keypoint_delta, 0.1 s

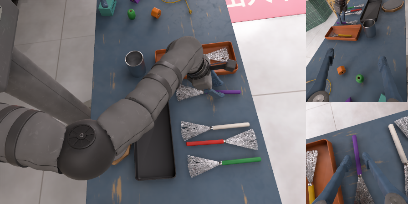R 163 652 298, 52 86 -3, -5 0 -100, 32. L -187 520 649, 48 56 -68, -86 44 -25, 124. Camera 1484, -10 93 37, 99 11 0

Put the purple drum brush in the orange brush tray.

R500514500500500500500500500
